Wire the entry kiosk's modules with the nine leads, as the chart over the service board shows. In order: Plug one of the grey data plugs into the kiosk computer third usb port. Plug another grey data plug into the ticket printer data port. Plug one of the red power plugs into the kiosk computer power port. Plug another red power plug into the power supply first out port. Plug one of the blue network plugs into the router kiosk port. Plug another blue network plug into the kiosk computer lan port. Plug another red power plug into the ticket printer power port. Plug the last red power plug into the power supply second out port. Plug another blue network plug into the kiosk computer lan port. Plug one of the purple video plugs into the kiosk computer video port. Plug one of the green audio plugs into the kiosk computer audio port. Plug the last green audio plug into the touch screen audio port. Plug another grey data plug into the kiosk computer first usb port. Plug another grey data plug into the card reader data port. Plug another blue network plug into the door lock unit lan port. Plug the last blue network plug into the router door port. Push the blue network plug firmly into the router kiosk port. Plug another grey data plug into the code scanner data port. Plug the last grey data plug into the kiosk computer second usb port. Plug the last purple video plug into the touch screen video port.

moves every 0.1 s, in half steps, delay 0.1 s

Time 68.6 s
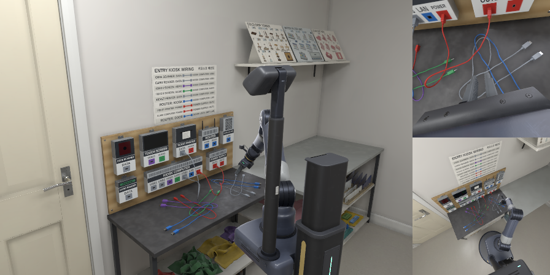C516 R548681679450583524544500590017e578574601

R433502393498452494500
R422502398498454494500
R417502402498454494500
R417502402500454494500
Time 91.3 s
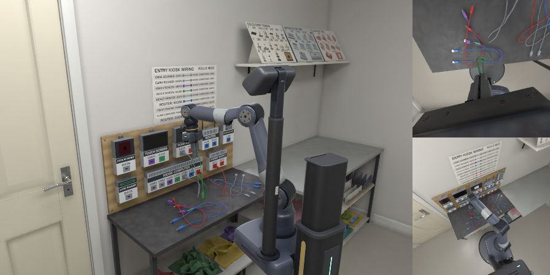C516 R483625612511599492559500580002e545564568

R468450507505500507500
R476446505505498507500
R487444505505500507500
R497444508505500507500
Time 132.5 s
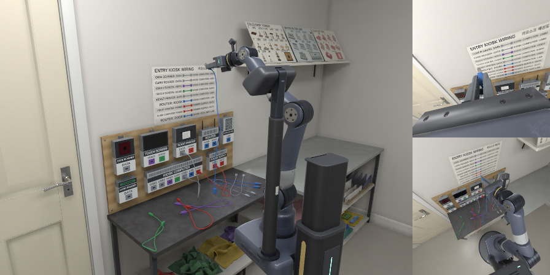C516 R501516621428524565567500574010e588556535

hold
hold
hold
hold
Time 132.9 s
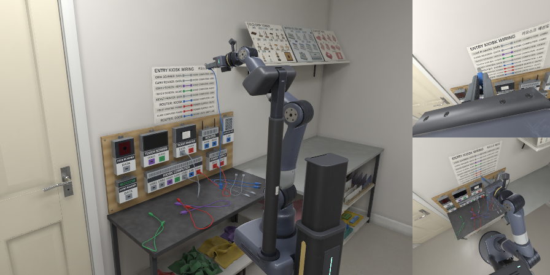C516 R501516621428524565567500574010e588556535

hold
hold
hold
hold
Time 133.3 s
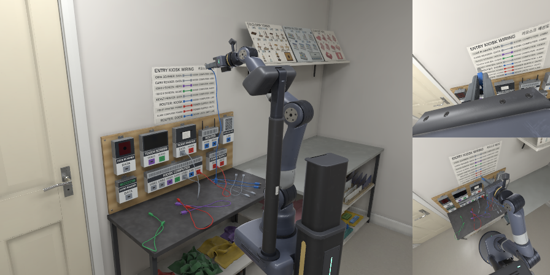C516 R501516621428524565567500574010e588556535

hold
hold
hold
hold
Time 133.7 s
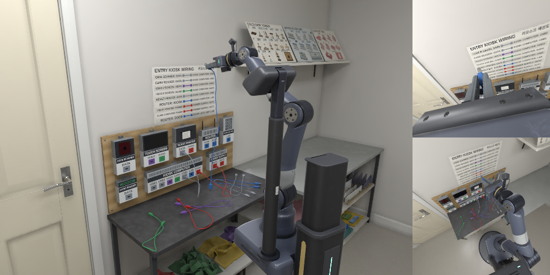C516 R501516621428524565567500574010e588556535

hold
hold
hold
hold
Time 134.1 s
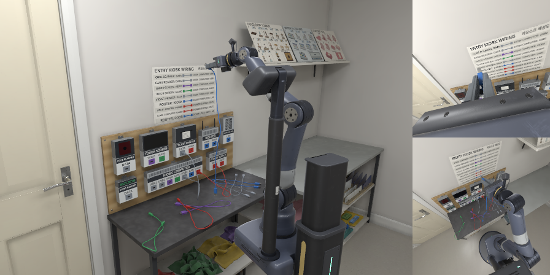C516 R501516621428524565567500574010e588556535

hold
hold
hold
hold
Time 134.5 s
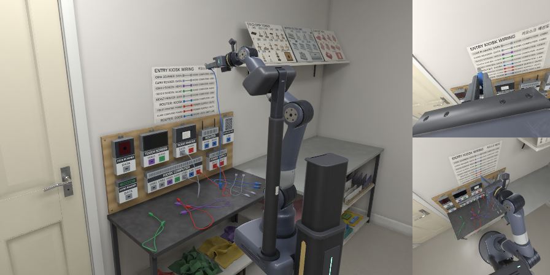C516 R501516621428524565567500574010e588556535

hold
hold
hold
hold
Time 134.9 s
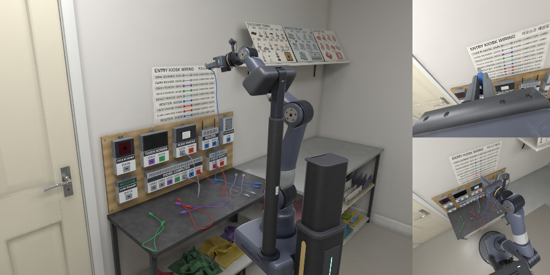C516 R501516621428524565567500574010e588556535

hold
hold
hold
hold
